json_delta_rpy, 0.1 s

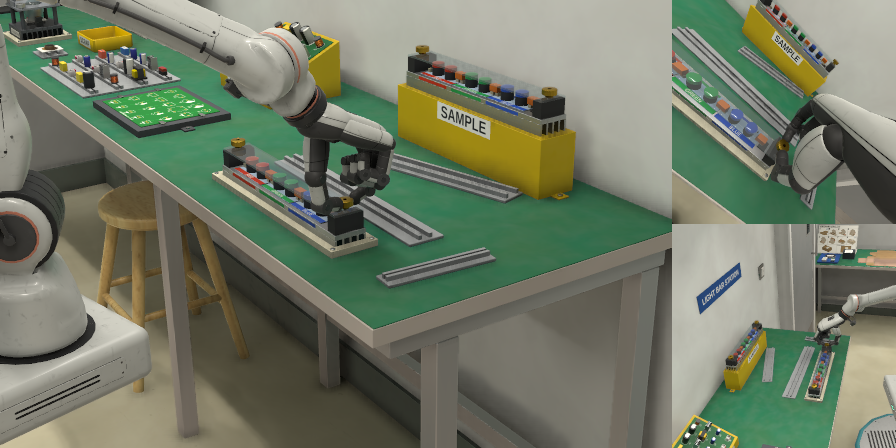R 483 -217 62, 4 -4 -100, 100 -8 4, 7, tips 25 46 154, 26 85 156, 9 64 89, -15 61 79, -31 60 72. Base. Camera -588 -1281 688, 64 66 -39, 71 -71 -3

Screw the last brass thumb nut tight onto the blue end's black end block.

{"arm": {"position": {"x": -0.4, "y": -0.1, "z": 0.1}, "rotation": {"roll": -0.3, "pitch": -0.2, "yaw": -3.6}, "grip": 0.00}}
